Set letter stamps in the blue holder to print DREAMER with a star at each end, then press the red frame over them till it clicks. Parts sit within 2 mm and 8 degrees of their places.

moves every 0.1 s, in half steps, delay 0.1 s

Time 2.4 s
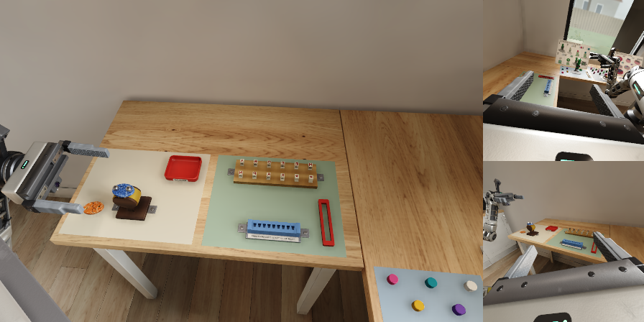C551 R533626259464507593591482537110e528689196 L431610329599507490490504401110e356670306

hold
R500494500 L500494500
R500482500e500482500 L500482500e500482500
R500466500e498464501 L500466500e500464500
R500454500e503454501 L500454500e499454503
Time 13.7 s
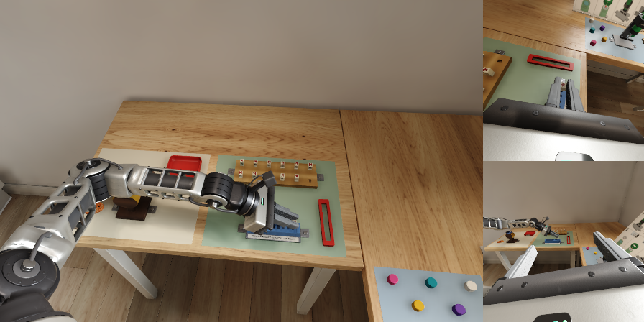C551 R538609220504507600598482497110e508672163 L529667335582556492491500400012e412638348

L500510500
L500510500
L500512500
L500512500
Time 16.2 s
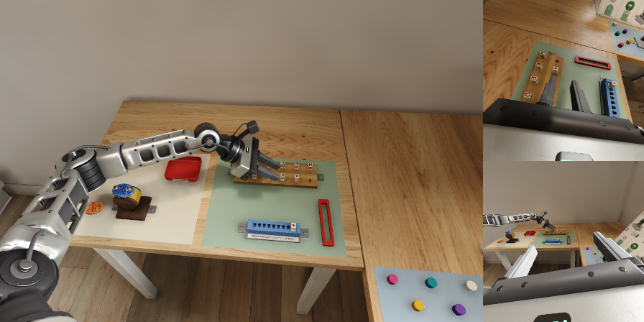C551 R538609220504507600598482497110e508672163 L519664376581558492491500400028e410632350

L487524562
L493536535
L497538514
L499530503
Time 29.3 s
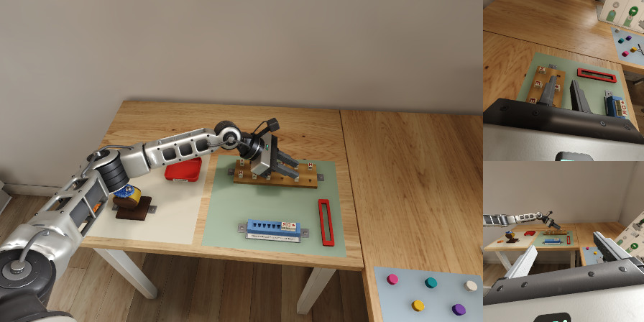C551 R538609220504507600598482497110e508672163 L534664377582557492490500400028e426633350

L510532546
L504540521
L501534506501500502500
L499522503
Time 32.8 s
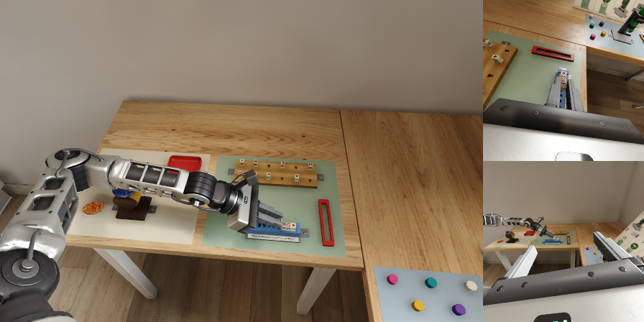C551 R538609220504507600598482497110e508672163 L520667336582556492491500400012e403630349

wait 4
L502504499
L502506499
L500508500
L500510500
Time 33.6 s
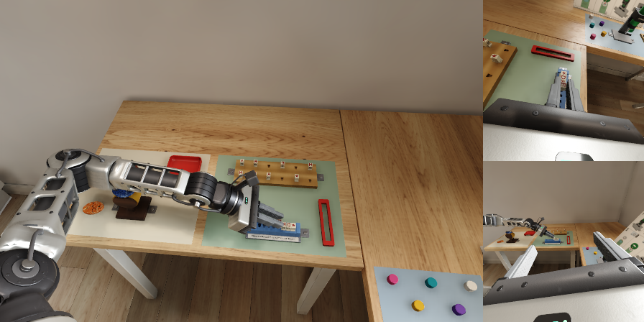C551 R538609220504507600598482497110e508672163 L520668336582556492491500400012e403631349

L500512500
L500512500
L500514500
L500510500
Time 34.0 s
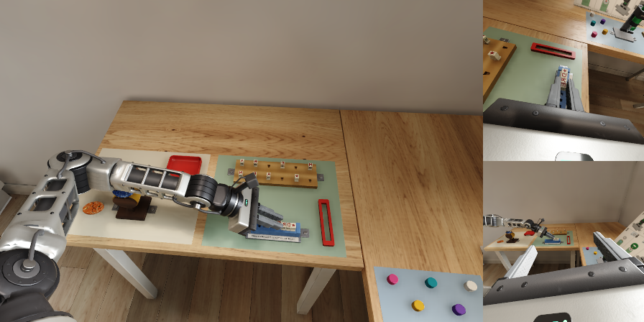C551 R538609220504507600598482497110e508672163 L520670336582556492491500400012e403632349

L500506500
hold
hold
L500502500500500500516
hold
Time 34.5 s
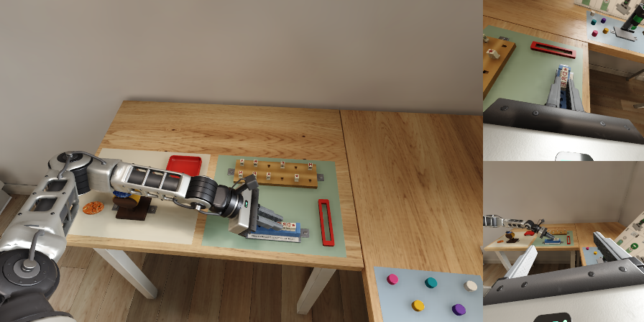C551 R538609220504507600598482497110e508672163 L520671336582556492491500400012e403632349

hold
hold
L500488500
L500472500
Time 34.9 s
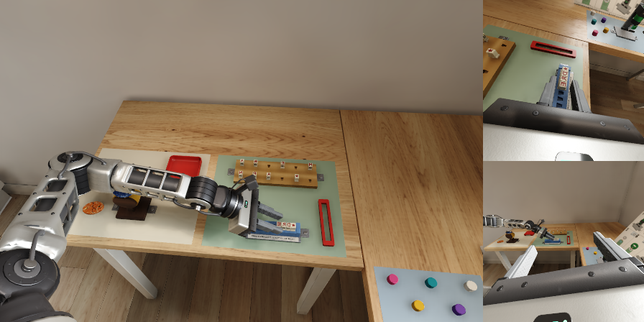C551 R538609220504507600598482497110e508672163 L520671336582556492491500400028e403632349

L492466521
L475472558499500503500
L464482586
L459494596501500502500
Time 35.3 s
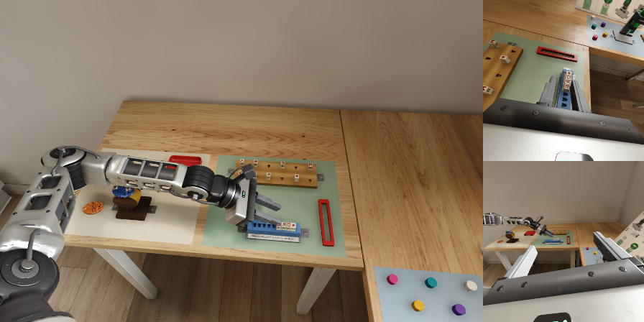C551 R538609220504507600598482497110e508672163 L516664344582557492491500400028e398625350

L458500599501500502500
L456500600499500503500
L456500600499500503500
L457500597
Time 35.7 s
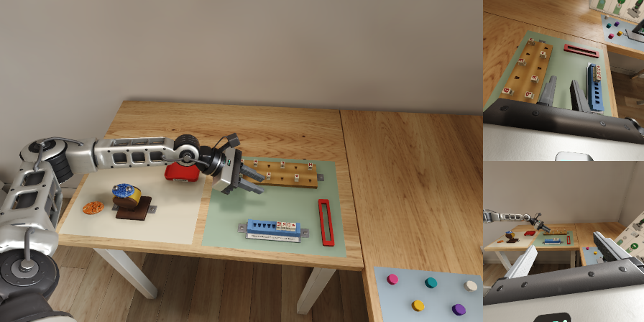C551 R538609220504507600598482497110e508672163 L507664366581558492491500400028e394622349

L459504594501500502500
L464510586
L472522565501500502500
L483536537
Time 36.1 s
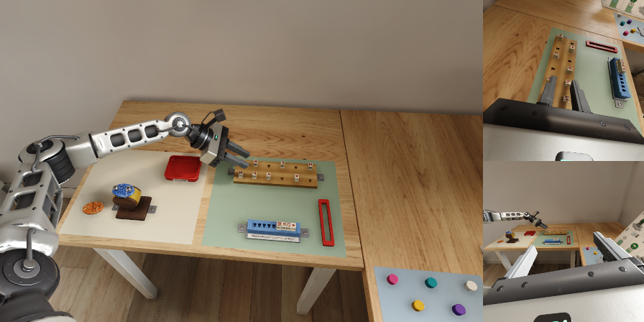C551 R538609220504507600598482497110e508672163 L498666386580559492491500400028e396624349

L493540516
L499532506
L500518500
L500506500
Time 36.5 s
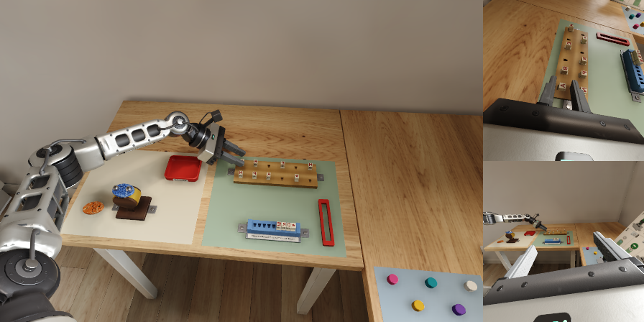C551 R538609220504507600598482497110e508672163 L497673389580559493491500400028e397627349

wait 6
L500500500500500500472
hold
hold
hold
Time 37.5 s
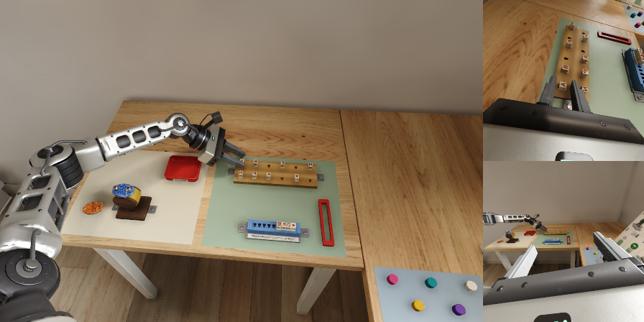C551 R538609220504507600598482497110e508672163 L497673389580560493491500400028e397627349

hold
hold
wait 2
L500492500
L500478500
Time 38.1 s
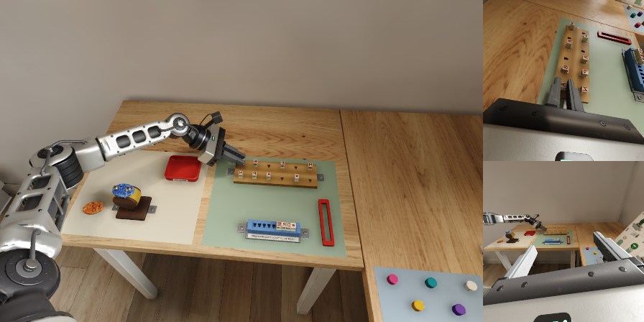C551 R538609220504507600598482497110e508672163 L497673389580560493491500400012e397627349

L503460493
L507440481
L516444457
L527470429
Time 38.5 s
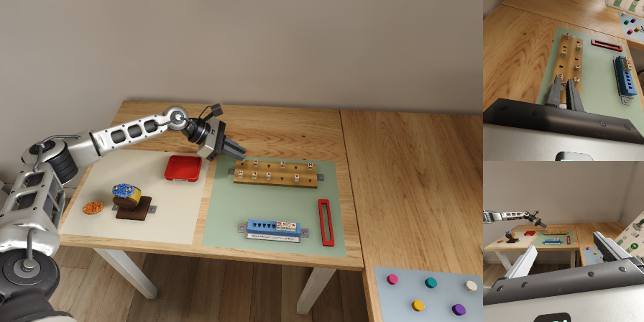C551 R538609220504507600598482497110e508672163 L498662384580560493491500400012e394622349

L534492411
L535498405
L535498405
L536500407e512500504
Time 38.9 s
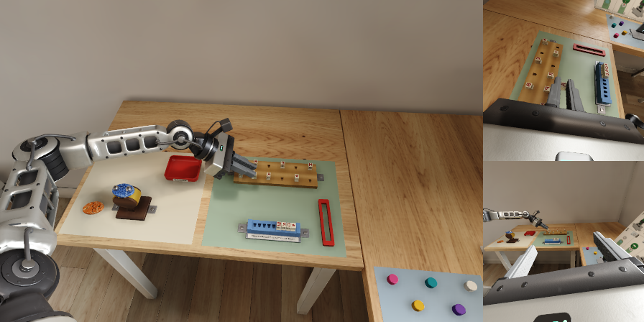C551 R538609220504507600598482497110e508672163 L506661364580560493491501400012e393620349

L536500407e518504506
L534500411e522512505
L531502417e526518505
L527502429
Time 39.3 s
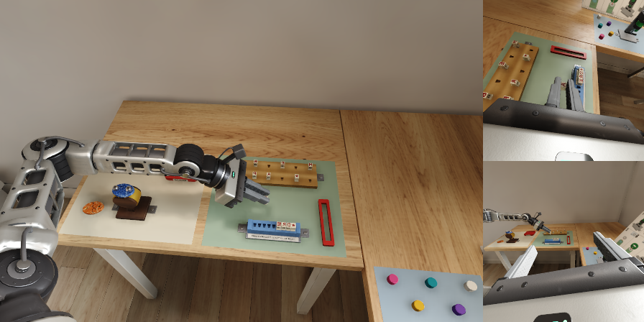C551 R538609220504507600598482497110e508672163 L514661345580559493491500400012e398622350

L520510445
L512522467
L507526484
L501522494
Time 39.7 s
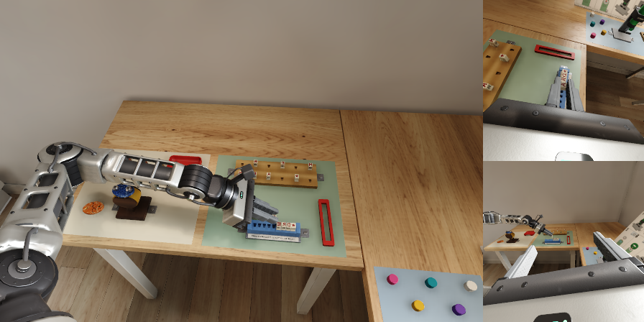C551 R538609220504507600598482497110e508672163 L517665337580560493491500400012e401626350

L500514500
hold
hold
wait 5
L500504500
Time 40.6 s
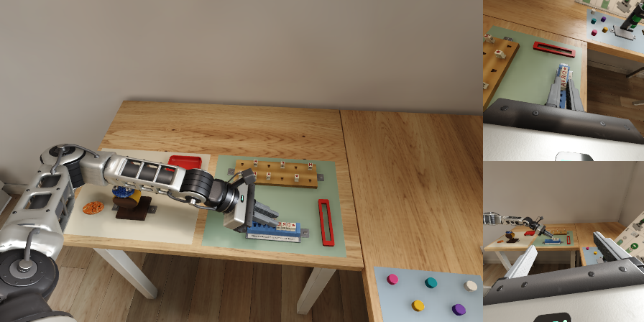C551 R538609220504507600598482497110e508672163 L517666337580560493491500400012e402627350

L500508500
L500510500
L500510500
L500510500
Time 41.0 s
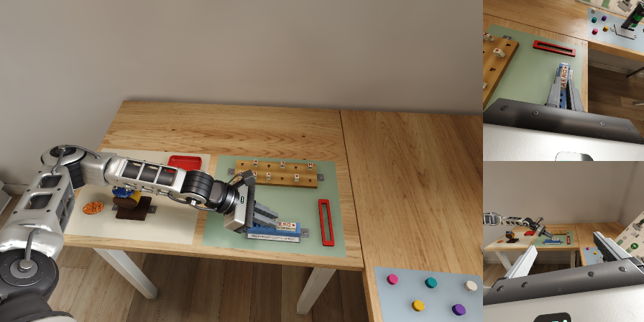C551 R538609220504507600598482497110e508672163 L517668337580559493491500400012e402628350

L500512500
L500512500
L500510500
L500506500
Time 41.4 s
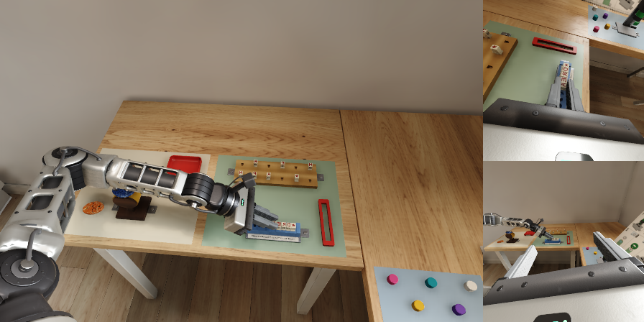C551 R538609220504507600598482497110e508672163 L517671337580560493491500400012e402629349

hold
hold
L500502500500500500516
hold
hold
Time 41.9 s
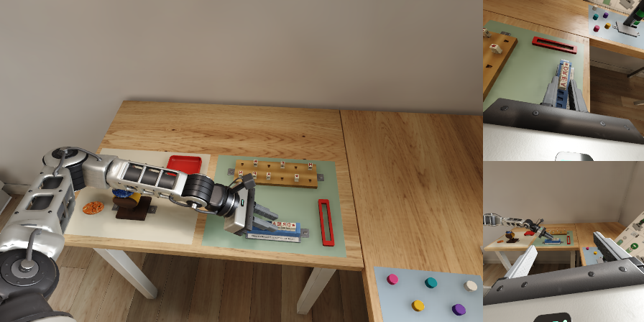C551 R538609220504507600598482497110e508672163 L517671337580559493491500400028e402629349

hold
L500490500
L500474500
L512466519
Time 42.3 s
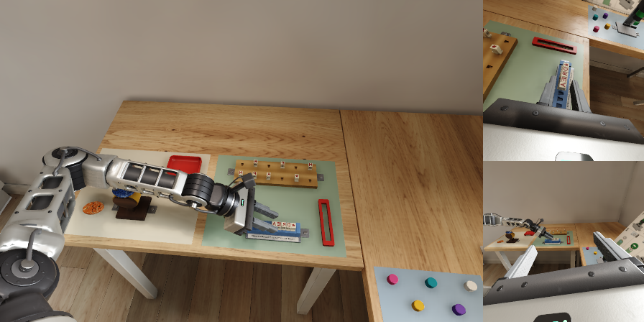C551 R538609220504507600598482497110e508672163 L517669336580559493491500400028e402628350

L533472553
L548484578499500498500
L556492587500500496500
L556496590500500496500
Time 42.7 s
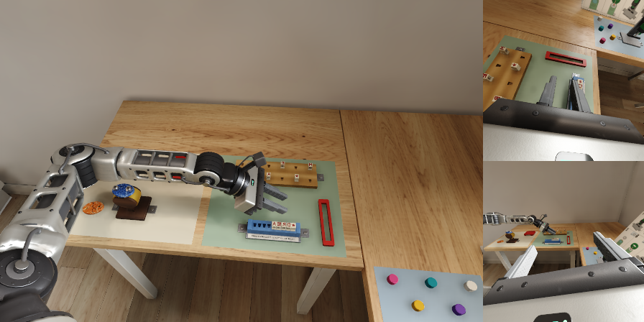C551 R538609220504507600598482497110e508672163 L526664351581558492491500400028e410629351

L556500590500500496500
L557500592
L557498592501500497500
L554502587501500497500
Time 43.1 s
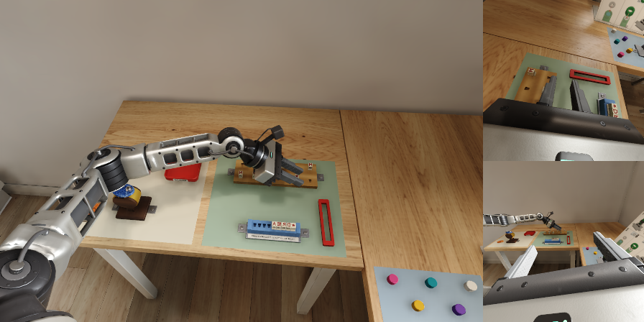C551 R538609220504507600598482497110e508672163 L538664371582556492490499400028e426633350

L548510578
L536524558502498499500
L520538532
L508542516
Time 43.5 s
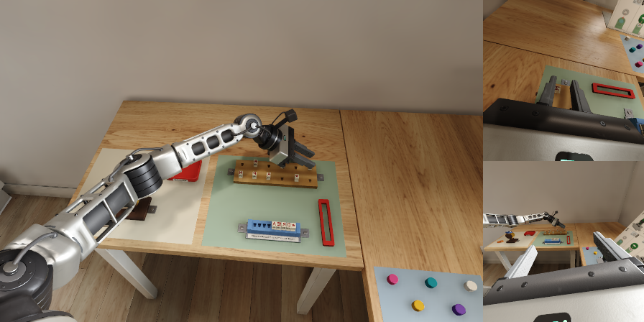C551 R538609220504507600598482497110e508672163 L546669384583555492490500400028e442634346

L501532506
L500518500
L498508501
hold
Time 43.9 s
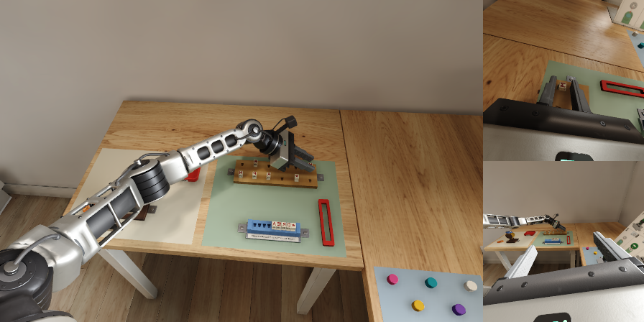C551 R538609220504507600598482497110e508672163 L546673384583555492491500400028e444635345

L500500500
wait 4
L500500500500500500472
hold
hold
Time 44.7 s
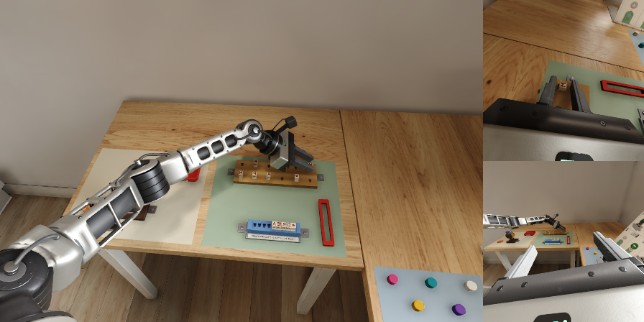C551 R538609220504507600598482497110e508672163 L546673384583555492491500400014e444635345

hold
L500492500
L500478500
L497458495
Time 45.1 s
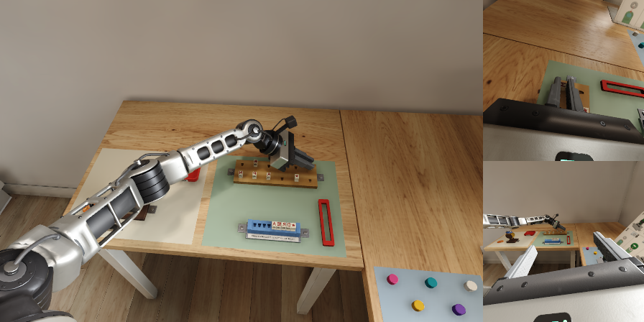C551 R538609220504507600598482497110e508672163 L546672384583555492491500400012e443634345

L488440484
L472444463
L456470436
L445494419
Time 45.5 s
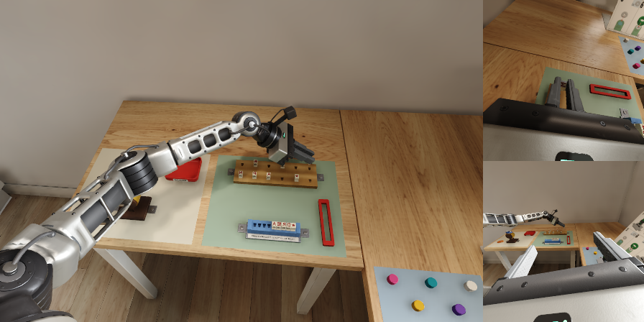C551 R538609220504507600598482497110e508672163 L542661379583555493491500400012e430632350

L441500412
L441500412
L444500413
L445500414
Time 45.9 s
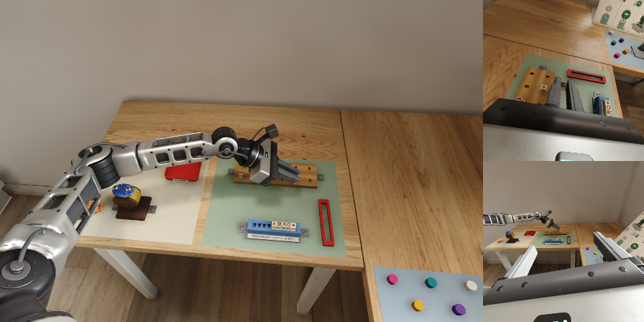C551 R538609220504507600598482498110e508672163 L529661360583555493491500400012e411629351

L444500417
L448500424
L456502433
L468510449
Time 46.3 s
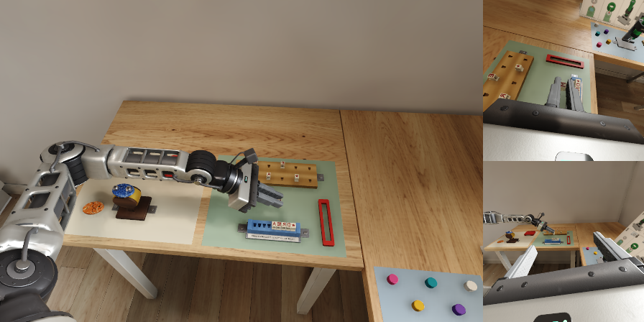C551 R538609220504507600598482497110e508672163 L518661343583555493491500400012e399625350

L481522469
L491526485
L497522495
L499512498
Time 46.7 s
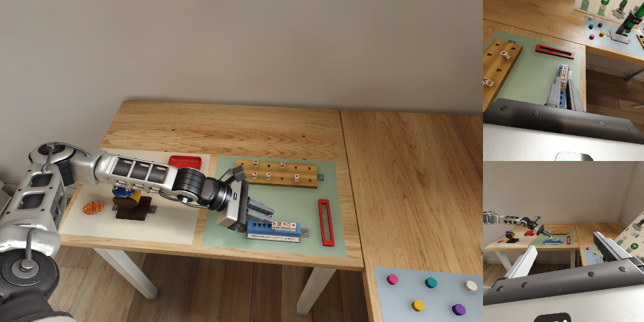C551 R538609220504507600598482497110e508672163 L514665337583555492491500400012e397625349

L500506500
hold
hold
hold
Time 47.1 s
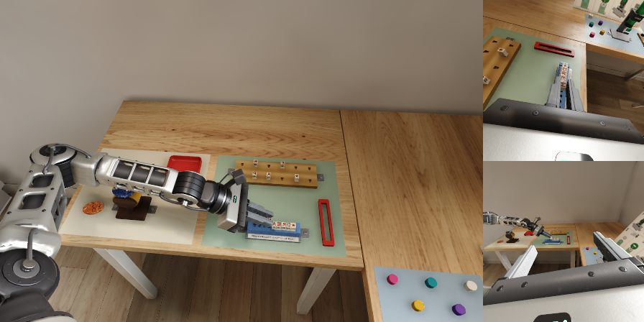C551 R538609220504507600598482497110e508672163 L514667337583555492491500400012e397626349

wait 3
L500504500e504494502
L500506500
L501508502
L500510500
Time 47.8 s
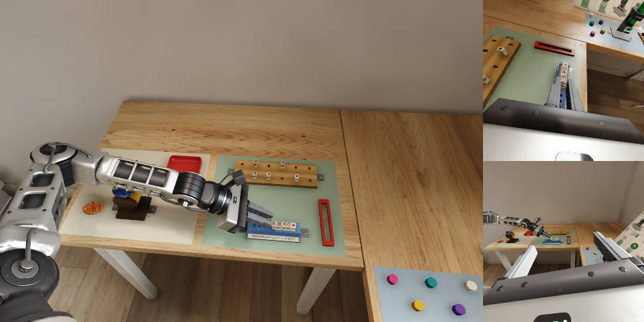C551 R538609220504507600598482497110e508672163 L514667337583555492491500400012e398625349

L500510500
L500512500
L500512500
L500510500
